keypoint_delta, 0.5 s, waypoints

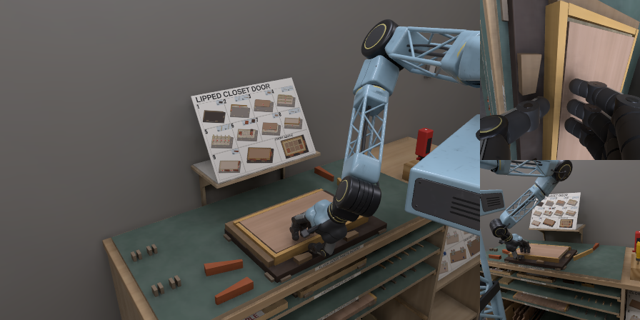R 171 679 963, -31 79 53, -44 -62 65, 22, tips 0 -26 175, 30 20 177, 0 20 177, -30 19 177. Base. Camera 1610, -2 40 92, 100 5 0

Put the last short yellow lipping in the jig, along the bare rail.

R496496506508511489492488513t500493501i500510501m500511501r500512501 B500500500
